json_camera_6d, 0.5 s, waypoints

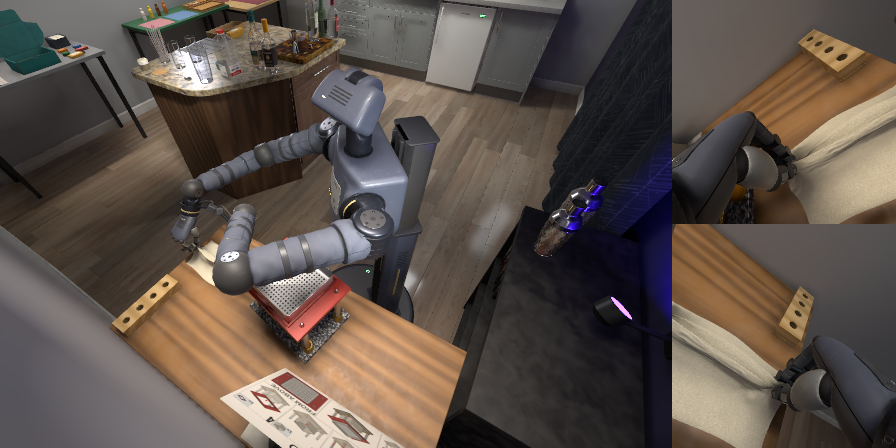R -517 90 1122, 7 69 72, -52 64 -56, 0, tips 15 37 126, 22 49 125, 4 49 126, -12 47 121, -27 49 110. L -356 159 1040, -2 65 76, 55 -63 55, 0, tips 15 -36 125, 20 -50 125, 4 -49 125, -13 -47 122, -28 -90 109. Base. Camera 950, -2 -66 -75
{"right": {"position": [-0.517, 0.090, 1.122], "rotation": [0.852, 0.338, -0.398, -0.519, 0.644, -0.563], "gripper": 0.000, "thumb": [0.015, 0.037, 0.126], "index": [0.022, 0.049, 0.125], "middle": [0.004, 0.049, 0.126], "ring": [-0.012, 0.047, 0.121], "little": [-0.027, 0.049, 0.110]}, "left": {"position": [-0.356, 0.159, 1.040], "rotation": [-0.838, -0.426, 0.341, 0.545, -0.632, 0.551], "gripper": 0.000, "thumb": [0.015, -0.036, 0.125], "index": [0.020, -0.050, 0.125], "middle": [0.004, -0.049, 0.125], "ring": [-0.013, -0.047, 0.122], "little": [-0.028, -0.090, 0.109]}, "base": [0.000, 0.000, 0.000]}

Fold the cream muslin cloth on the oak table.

{"right": {"position": [-0.538, 0.080, 1.065], "rotation": [0.852, 0.339, -0.398, -0.519, 0.644, -0.562], "gripper": 0.000, "thumb": [0.017, 0.056, 0.120], "index": [0.021, 0.041, 0.122], "middle": [0.005, 0.045, 0.123], "ring": [-0.012, 0.047, 0.122], "little": [-0.027, 0.049, 0.110]}, "left": {"position": [-0.372, 0.142, 0.983], "rotation": [-0.838, -0.426, 0.342, 0.546, -0.632, 0.550], "gripper": 0.000, "thumb": [0.016, -0.050, 0.120], "index": [0.020, -0.042, 0.122], "middle": [0.004, -0.047, 0.123], "ring": [-0.013, -0.047, 0.122], "little": [-0.028, -0.090, 0.109]}, "base": [0.000, 0.000, 0.000]}
